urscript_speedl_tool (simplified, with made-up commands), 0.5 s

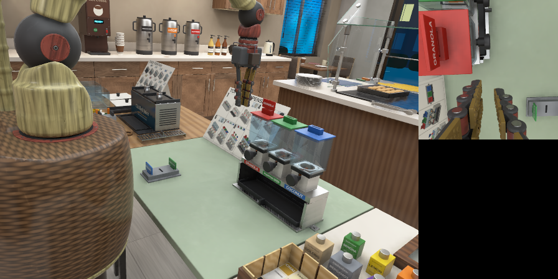R 132 245 1035, 1 100 -1, -82 0 -57, 16. Base. Camera 1337, 3 36 93, 100 -8 0

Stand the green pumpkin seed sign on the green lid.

speedl(in_tool([-0.159, 0.139, 0.194, 0.00, -0.01, 0.02]), a=5)
rq_move(224)
set_base([0.000, 0.000, 0.000])
